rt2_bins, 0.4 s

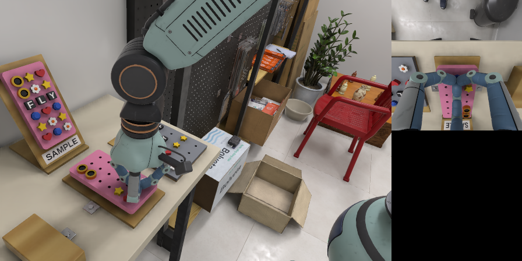R 364 349 38, 0 1 -100, 22 97 1, 3, tips 0 -10 130, 8 5 129, -8 5 129. Base. Camera 71 549 464, 52 -60 -60, -67 -73 15

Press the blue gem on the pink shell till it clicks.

0 130 119 149 128 128 128 255 128 129 126 126 126 126 130 126 126 128 128 128
